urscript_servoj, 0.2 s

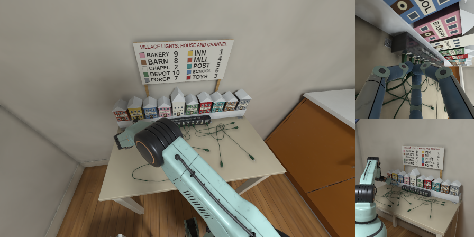R joints -42 56 73 101 -72 6, 590 262 898, 66 -61 -44, -35 -77 54, 2, tips 0 -11 146, 3 1 142, -9 10 146. Torso joints 253. Base. Camera 54 199 1503, 69 -10 -71, -14 -99 0
servoj([-0.7299, 0.9834, 1.2768, 1.7597, -1.2548, 0.1059])
rq_move(251)
set_thumb([0.000, -0.011, 0.146])
set_index([0.003, 0.001, 0.142])
set_middle([-0.009, 0.010, 0.146])
set_torso([0.253])
set_base([0.000, 0.000, 0.0000])

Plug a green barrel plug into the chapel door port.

servoj([-0.6994, 0.8781, 1.5155, 1.5558, -1.1693, 0.2102])
rq_move(255)
set_thumb([0.000, 0.004, 0.137])
set_index([-0.008, -0.005, 0.134])
set_middle([0.009, -0.005, 0.132])
